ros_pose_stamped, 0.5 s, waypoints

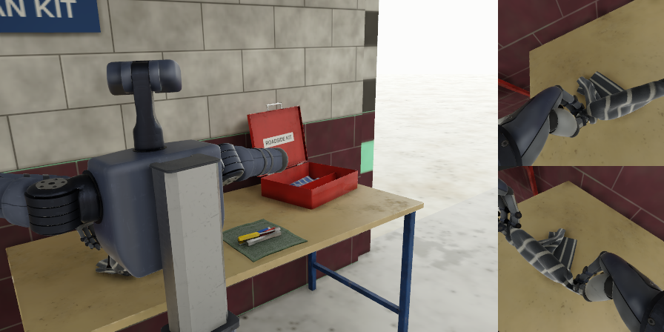R 350 -176 160, -28 26 -92, 96 11 -26, 0, tips 16 40 125, 22 49 125, 8 48 126, -13 47 121, -28 49 109. L 368 29 159, -26 -24 -93, -96 3 26, 0, tips 17 -45 122, 21 -59 126, 4 -56 124, -12 -52 122, -28 -54 109. Base. Camera -832 430 697, 74 -62 -25, -65 -76 -4
right_pose: {position: {x: 0.3505, y: -0.1760, z: 0.1603}, orientation: {x: -0.668, y: -0.719, z: -0.003, w: 0.195}}
right_gripper: {position: 0.0000}
right_thumb: {thumb_x: 0.0161, thumb_y: 0.0405, thumb_z: 0.1248}
right_index: {index_x: 0.0217, index_y: 0.0493, index_z: 0.1253}
right_middle: {middle_x: 0.0079, middle_y: 0.0482, middle_z: 0.1262}
right_ring: {ring_x: -0.0127, ring_y: 0.0468, ring_z: 0.1214}
right_little: {little_x: -0.0276, little_y: 0.0486, little_z: 0.1094}
left_pose: {position: {x: 0.3676, y: 0.0291, z: 0.1592}, orientation: {x: 0.696, y: -0.695, z: -0.007, w: 0.180}}
left_gripper: {position: 0.0000}
left_thumb: {thumb_x: 0.0168, thumb_y: -0.0446, thumb_z: 0.1221}
left_index: {index_x: 0.0207, index_y: -0.0588, index_z: 0.1257}
left_middle: {middle_x: 0.0042, middle_y: -0.0562, middle_z: 0.1245}
left_ring: {ring_x: -0.0123, ring_y: -0.0516, ring_z: 0.1220}
left_little: {little_x: -0.0275, little_y: -0.0538, little_z: 0.1093}
base: {forward: 0.0000, left: 0.0000, turn_left: 0.000}

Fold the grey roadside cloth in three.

right_pose: {position: {x: 0.3336, y: -0.1757, z: 0.1426}, orientation: {x: -0.668, y: -0.709, z: 0.030, w: 0.223}}
right_thumb: {thumb_x: 0.0191, thumb_y: 0.0733, thumb_z: 0.1084}
right_index: {index_x: 0.0192, index_y: 0.0312, index_z: 0.1166}
right_middle: {middle_x: 0.0053, middle_y: 0.0387, middle_z: 0.1207}
right_little: {little_x: -0.0276, little_y: 0.0490, little_z: 0.1094}
left_pose: {position: {x: 0.3519, y: 0.0297, z: 0.1452}, orientation: {x: 0.695, y: -0.687, z: -0.036, w: 0.211}}
left_thumb: {thumb_x: 0.0189, thumb_y: -0.0667, thumb_z: 0.1108}
left_index: {index_x: 0.0198, index_y: -0.0408, index_z: 0.1184}
left_middle: {middle_x: 0.0046, middle_y: -0.0491, middle_z: 0.1211}
base: {forward: -0.0002, left: 0.0000, turn_left: 0.000}
